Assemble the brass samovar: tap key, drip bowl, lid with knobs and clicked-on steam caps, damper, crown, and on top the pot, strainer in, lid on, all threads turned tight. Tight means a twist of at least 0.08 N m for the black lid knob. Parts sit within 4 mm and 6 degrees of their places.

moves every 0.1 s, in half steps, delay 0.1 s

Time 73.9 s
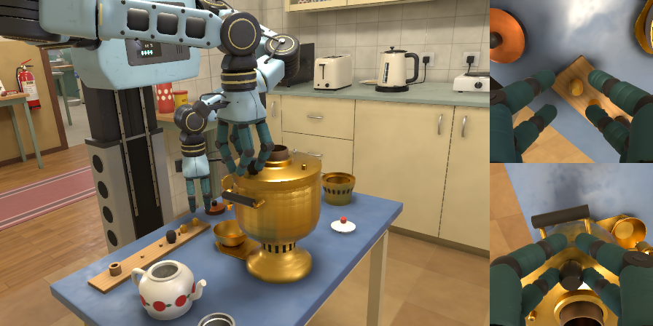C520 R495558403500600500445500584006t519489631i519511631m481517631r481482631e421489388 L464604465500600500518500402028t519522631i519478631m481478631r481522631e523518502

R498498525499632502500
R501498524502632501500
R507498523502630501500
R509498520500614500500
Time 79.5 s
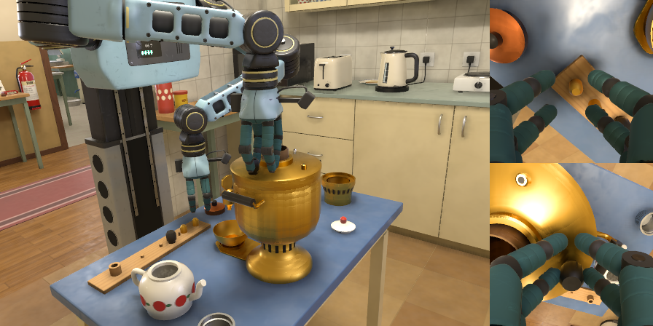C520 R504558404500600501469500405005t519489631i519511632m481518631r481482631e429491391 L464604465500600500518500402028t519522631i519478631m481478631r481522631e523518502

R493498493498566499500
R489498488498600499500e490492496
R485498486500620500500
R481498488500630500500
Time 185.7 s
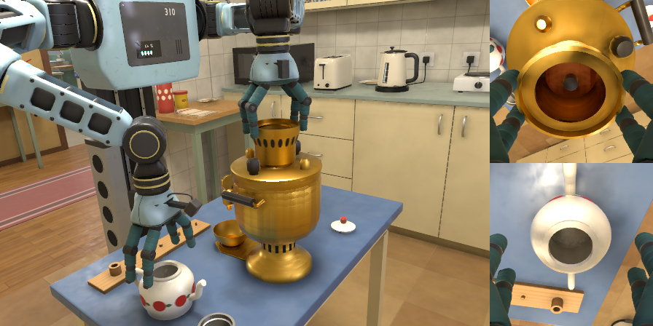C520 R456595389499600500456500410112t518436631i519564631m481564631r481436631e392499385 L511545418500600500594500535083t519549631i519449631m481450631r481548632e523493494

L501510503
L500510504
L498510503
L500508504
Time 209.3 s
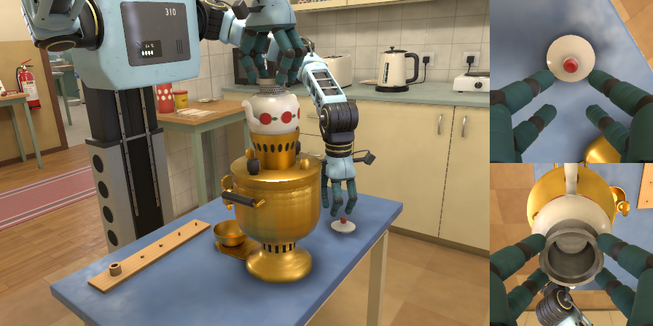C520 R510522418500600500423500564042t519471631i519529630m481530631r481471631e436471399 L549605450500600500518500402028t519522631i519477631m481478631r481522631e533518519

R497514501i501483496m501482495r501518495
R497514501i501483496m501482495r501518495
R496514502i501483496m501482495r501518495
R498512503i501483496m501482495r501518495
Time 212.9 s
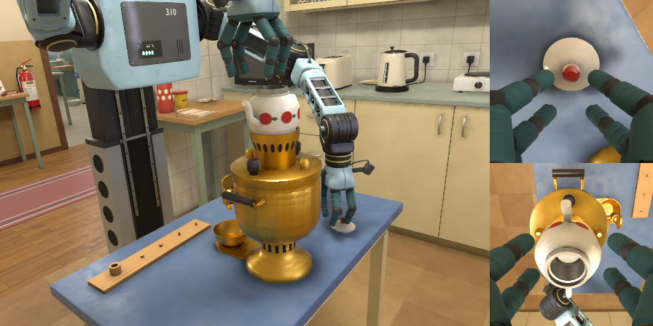C520 R500517410501600500423501564063t519460631i519539631m481539631r481461631e425470393 L549612450499600500518500402028t519522631i519477631m481478631r481522631e530522516

R394506413
R408508425
R426506441 L499498502
R445504456e454508494
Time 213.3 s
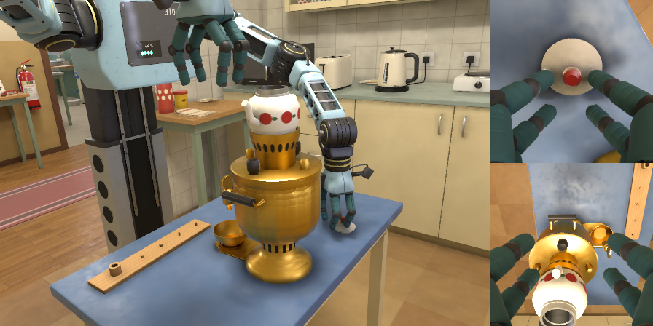C520 R482518394501600500423501564063t519460631i519539631m481539631r481461631e406473387 L548614450500600500518500402028t519522631i519477631m481478631r481522631e529523516

R467502474498502503500e475500498
hold
hold
hold
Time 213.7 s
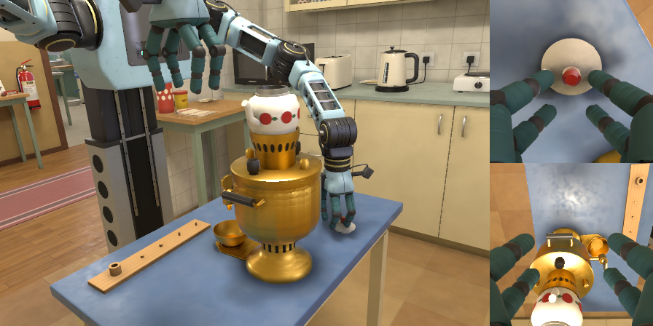C520 R475518388500600500423500564063t519460631i519539631m481539631r481461631e399474386 L548613450500600500518500402028t519522631i519477631m481478631r481522631e529523516

hold
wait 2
R500498504
hold
hold
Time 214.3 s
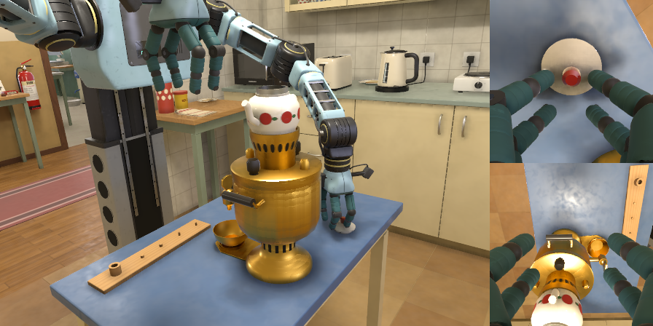C520 R475518388500600499423500564063t519460631i519539631m481539631r481461631e399474386 L548614450500600500518500402028t519522631i519477631m481478631r481522631e529523516

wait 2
Lt500488500i500512500m500512500r500488500
Lt500497499i500504499m500504499r500496499
Lt500493498i500511497m500511497r500489497
Lt500495500i500505500m500505500r500495500
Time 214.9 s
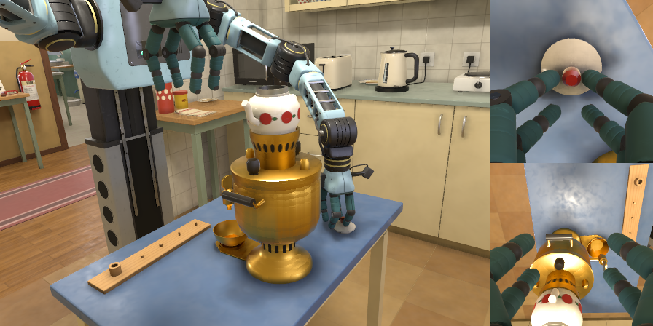C520 R475518388500600499423500564063t519460631i519539631m481539631r481461631e400474386 L549614450500600500518500402016t519515631i519483631m481484631r481516631e529523516

Lt500497501i500503501m500503501r500497501
Lt500503501i500497501m500502502r500498502
Lt500497498i500505498m500503499r500497499
Lt500491496i500513494m500510495r500490495
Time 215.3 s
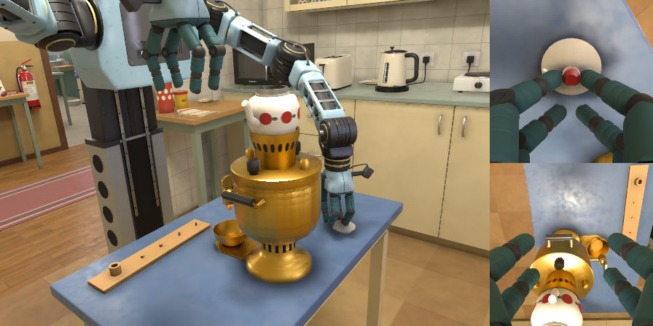C520 R475518388500600499423500564063t519460631i519539631m481539631r481461631e400474386 L548613450500600500518500402014t519515632i519485631m481488631r481512631e529522516

Lt500485494i500520491m500517491r500483491
Li500520491m500515492
Lm500512494
hold
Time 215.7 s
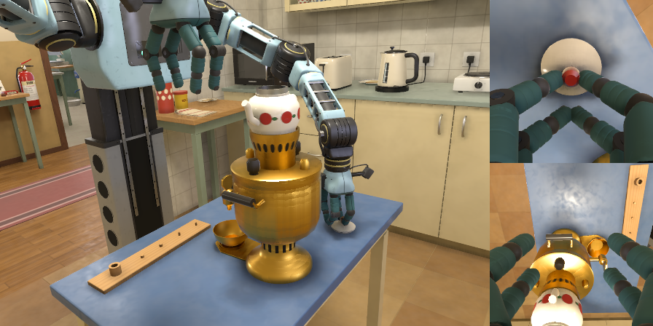C520 R475518388500600499423500564063t519460631i519539631m481539631r481461631e400474386 L549614450500600500518500402010t519513630i519486630m481494628r481506628e529523516

L499498502
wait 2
L499474502
L500446504
L503410507
L507382512
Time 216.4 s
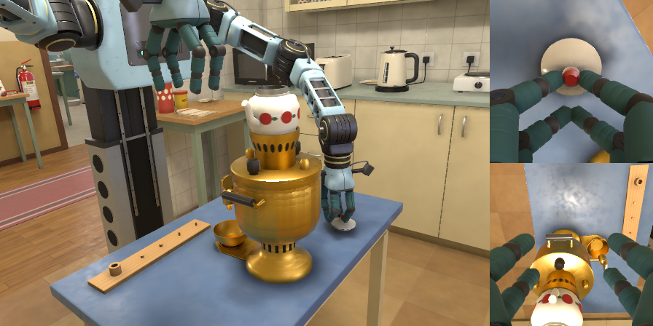C520 R475518388500600499423500564063t519460631i519539631m481539631r481461631e400474386 L549610450500600500518500402010t519513630i519486630m481494628r481506628e531521517

L508362510
L507352507
L499348497
L491348487
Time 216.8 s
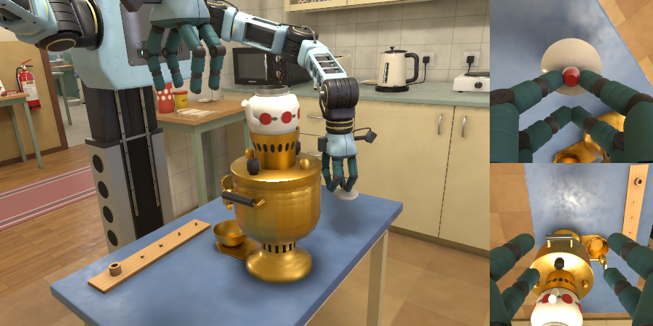C520 R475518388500600499423500564063t519460631i519539631m481539631r481461631e399474386 L550589451500600499518499402010t519513630i519486630m481494628r481506628e538511524

L481350474
L473352464
L464356456
L459358453
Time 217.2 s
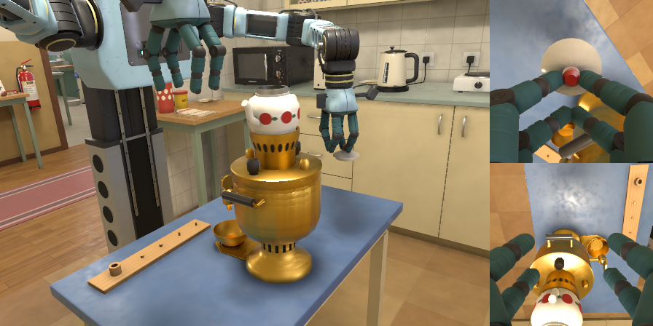C520 R475518388500600499423500564063t519460631i519539631m481539631r481461631e400474386 L548563447500600499518499402010t519513630i519486630m481494628r481506628e540501524

L452360453
L447362452
L440366452
L431372451500500500500
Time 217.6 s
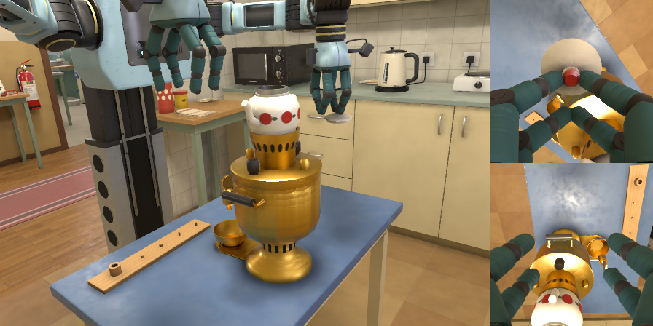C520 R475518388500600499423500564063t519460631i519539631m481539631r481461631e400474386 L540539439500600500518500402010t519513630i519486630m481494628r481506628e538491516

L419384448
L405400444
L395426442
L390450442
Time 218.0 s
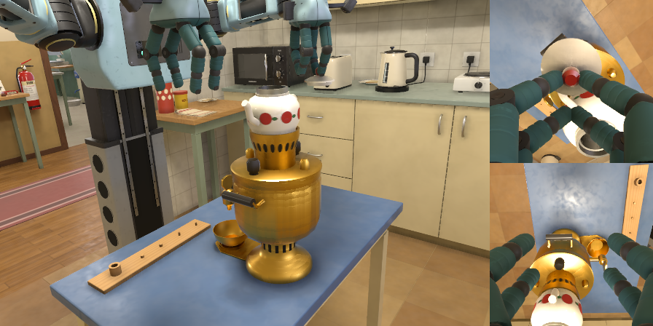C520 R475518388500600499423500564063t519460631i519539631m481539631r481461631e400474386 L527519430500600500518500402010t519513630i519486630m481494628r481506628e531481505

L400474448
L416494456
L443512473
L466524486
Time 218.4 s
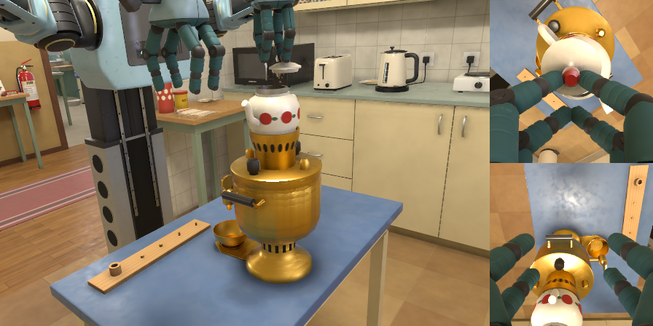C520 R475518388500600499423500564063t519460631i519539631m481539631r481461631e400474386 L510512420500600501518500402010t519513630i519486630m481494628r481506628e520477494

L486520496
L494512501
hold
hold
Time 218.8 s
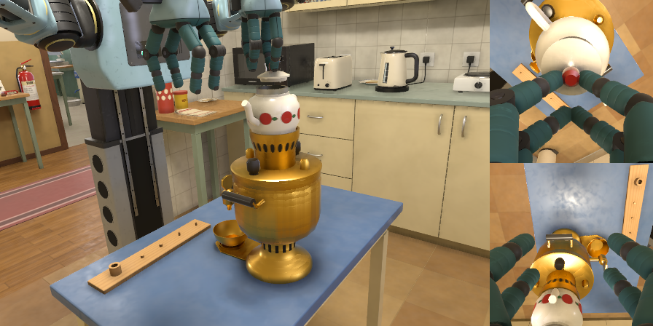C520 R475518388500600499423500564063t519460631i519539631m481539631r481461631e400474386 L506516418500600500518500402010t519513630i519486630m481494628r481506628e518478492

hold
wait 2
L501498506
hold
hold
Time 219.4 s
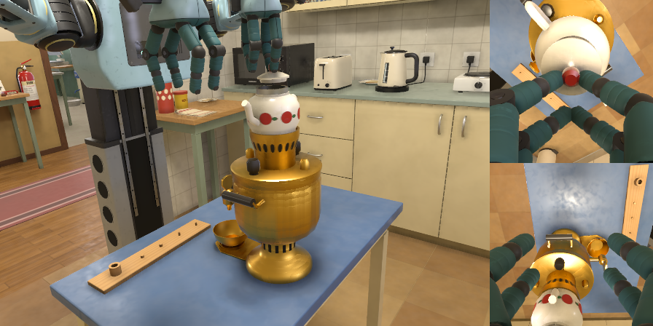C520 R475518388500600499423500564063t519460631i519539631m481539631r481461631e400474386 L506516418500600500518500402010t519513630i519486630m481494628r481506628e519478492

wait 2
L498502503
L496506502
L496510502
L496512502
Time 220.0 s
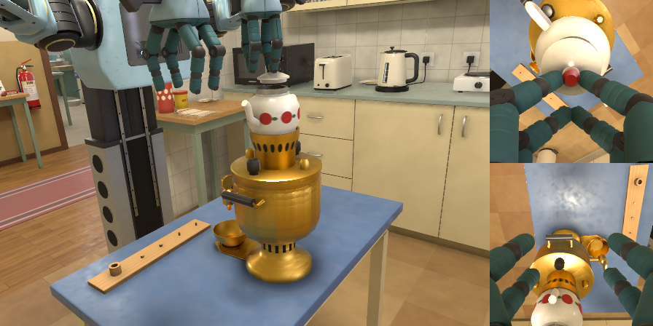C520 R475518388500600499423500564063t519460631i519539631m481539631r481461631e400474386 L506517418500600500518500402010t519513630i519486630m481494628r481506628e519478492

L498512503
L500512504
L500512504
L500512504
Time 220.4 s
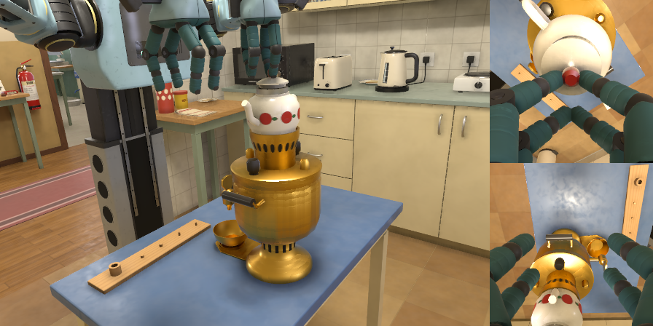C520 R475518388500600499423500564063t519460631i519539631m481539631r481461631e400474386 L505519418500600500518500402010t519513630i519486630m481494628r481506628e519479492

L500512504
L501510503
L500498504
hold
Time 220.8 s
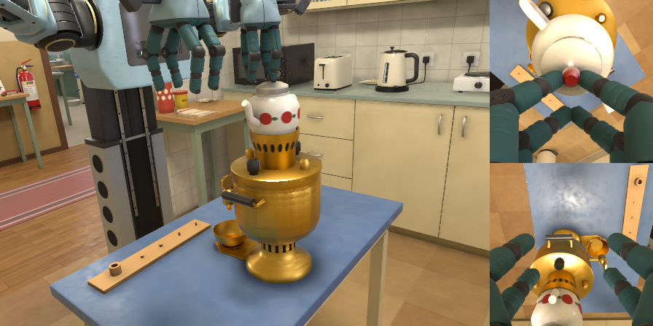C520 R475518388500600499423500564063t519460631i519539631m481539631r481461631e400474386 L505521418500600500518500402010t519513630i519487630m481494628r481506628e519480492

L501498503
hold
hold
hold
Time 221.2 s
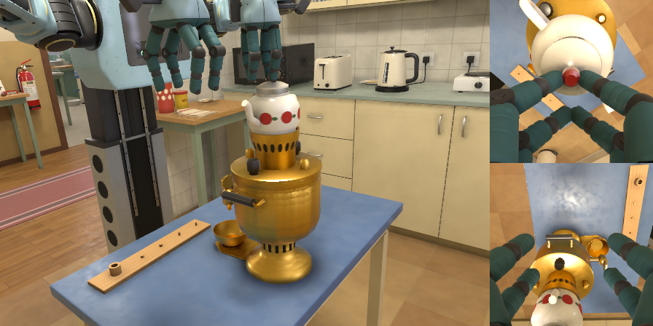C520 R475518388500600499423500564063t519460631i519539631m481539631r481461631e400474386 L505520418500600500518500402010t519513630i519487630m481494628r481506628e519480492

Lt500489496i500518492m500510495r500490495
Lt500495498i500508497m500505498r500495498
Lt500501500i500499500m500499500r500501500
Lt500503500i500497500m500497500r500503500
Lt500504500i500496500m500496500r500504500
Lt500508500i500492500m500490501r500510501
Lt500506500i500494500m500489502r500511502
Li500497500m500490502r500510502
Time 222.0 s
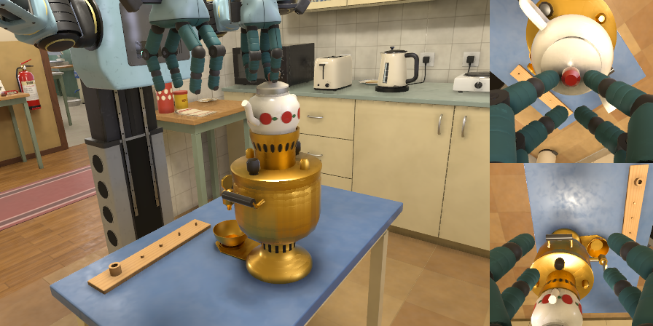C520 R475518388500600499423500564063t519460631i519539631m481539631r481461631e400474386 L505520418500600500518500402023t519520631i519480631m481487629r481513629e519480492

Li500499500
L500482504m500496501r500504501
L501460506
L514444516
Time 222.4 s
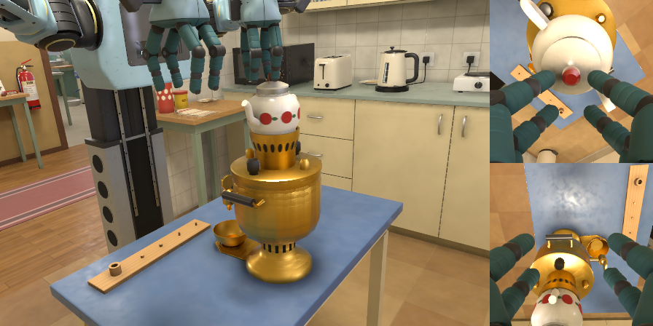C520 R475518388500600499423500564063t519460631i519539631m481539631r481461631e400474386 L505519418500600500518500402027t519522631i519478631m481480631r481520631e519480492

L532438532m500499500
L550444548e529464540
L562454559r500501500e536460551
L569462563e538460560
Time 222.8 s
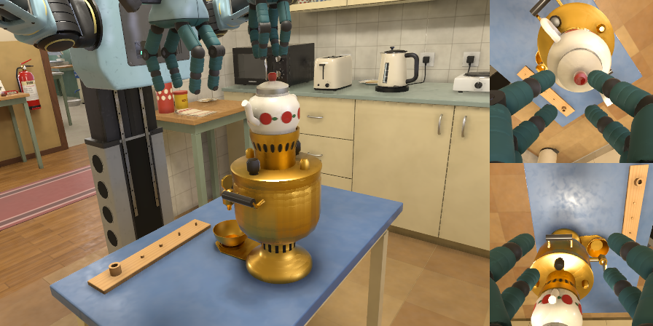C520 R475518388500600499423500564063t519460631i519539631m481539631r481461631e400474386 L511509423500600500518500402027t519522631i519478631m481479631r481521631e521475495

L569464563
L562468559
L553474551e520476546
L536482537e510478533
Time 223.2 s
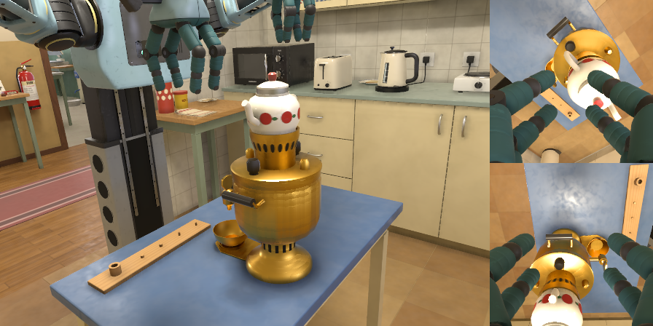C520 R475518388500600499423500564063t519460631i519539631m481539631r481461631e399474386 L523503432500600499518499402027t519522631i519478631m481478631r481522631e528469505

hold
L506494509
hold
L499498502
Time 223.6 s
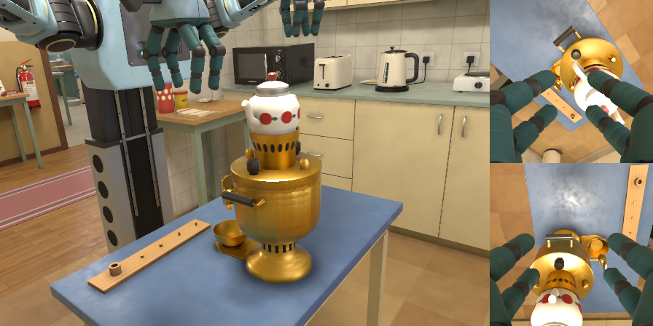C520 R475518388500600499423500564063t519460631i519539631m481539631r481461631e400474386 L526502436500600500518500402027t519522631i519478631m481478631r481522631e530467510

hold
hold
hold
hold
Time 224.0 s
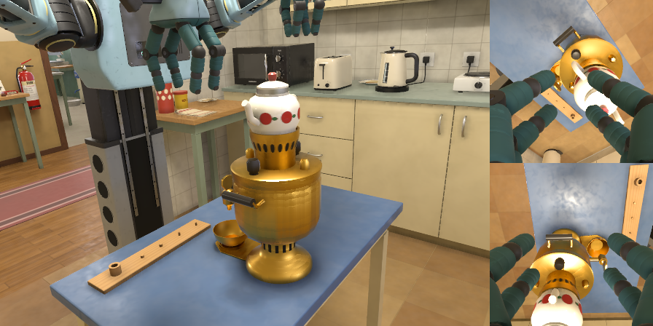C520 R475518388500600499423500564063t519460631i519539631m481539631r481461631e400474386 L526502436500600500518500402027t519522631i519478631m481478631r481522631e529466510

hold
hold
hold
hold
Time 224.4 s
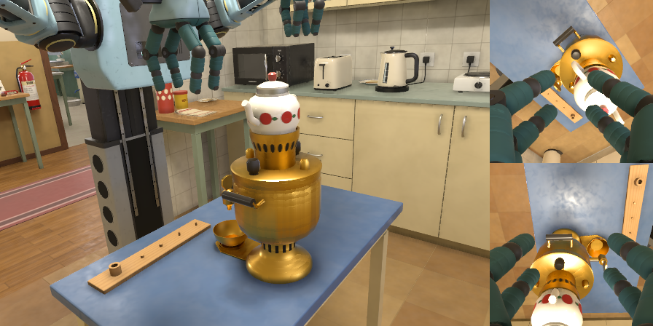C520 R475518388500600499423500564063t519460631i519539631m481539631r481461631e400474386 L526502435500600500518500402027t519522631i519478631m481478631r481522631e529466510

done
